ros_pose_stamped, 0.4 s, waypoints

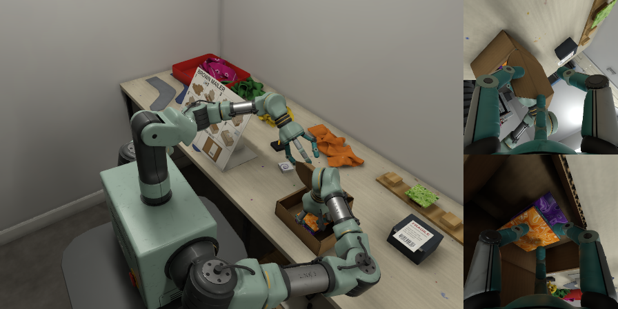R 560 -5 48, 14 21 -97, -50 86 11, 45, tips 0 -31 147, 27 15 147, -27 15 147. L 636 131 177, 19 -75 -63, 98 7 21, 61, tips 0 39 146, 34 -19 147, -33 -19 146. Base. Camera -115 -545 984, 41 65 -63, 86 -51 3
right_pose: {position: {x: 0.5601, y: -0.0049, z: 0.0483}, orientation: {x: -0.254, y: 0.959, z: 0.083, w: 0.094}}
right_gripper: {position: 0.0454}
right_thumb: {thumb_x: 0.0000, thumb_y: -0.0306, thumb_z: 0.1465}
right_index: {index_x: 0.0267, index_y: 0.0155, index_z: 0.1466}
right_middle: {middle_x: -0.0266, middle_y: 0.0153, middle_z: 0.1465}
left_pose: {position: {x: 0.6356, y: 0.1309, z: 0.1773}, orientation: {x: 0.645, y: 0.631, z: -0.217, w: 0.373}}
left_gripper: {position: 0.0609}
left_thumb: {thumb_x: 0.0000, thumb_y: 0.0385, thumb_z: 0.1465}
left_index: {index_x: 0.0335, index_y: -0.0192, index_z: 0.1466}
left_middle: {middle_x: -0.0333, middle_y: -0.0186, middle_z: 0.1460}
base: {forward: 0.0000, left: 0.0000, turn_left: 0.000}

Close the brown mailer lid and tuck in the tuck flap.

right_pose: {position: {x: 0.5587, y: -0.0046, z: 0.0411}, orientation: {x: -0.254, y: 0.959, z: 0.088, w: 0.089}}
right_gripper: {position: 0.0500}
right_thumb: {thumb_x: 0.0000, thumb_y: -0.0369, thumb_z: 0.1488}
right_index: {index_x: 0.0270, index_y: 0.0157, index_z: 0.1467}
right_middle: {middle_x: -0.0269, middle_y: 0.0154, middle_z: 0.1466}
left_pose: {position: {x: 0.6239, y: 0.1308, z: 0.1693}, orientation: {x: 0.539, y: 0.722, z: -0.271, w: 0.340}}
left_gripper: {position: 0.0603}
left_thumb: {thumb_x: 0.0000, thumb_y: 0.0389, thumb_z: 0.1463}
left_index: {index_x: 0.0338, index_y: -0.0195, index_z: 0.1468}
left_middle: {middle_x: -0.0338, middle_y: -0.0194, middle_z: 0.1466}
